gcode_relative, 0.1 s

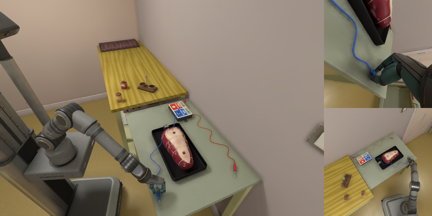R 587 -247 13, 2 -37 -93, 100 6 0, 2, tips 13 28 104, 13 49 105, 5 36 62. Base. Camera 598 -573 772, 3 78 -63, 100 -6 -2

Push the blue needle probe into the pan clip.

G91 G1 X-2.3 Y0.5 Z9.7 A1.7 B0.3 C-1.6 S0.4
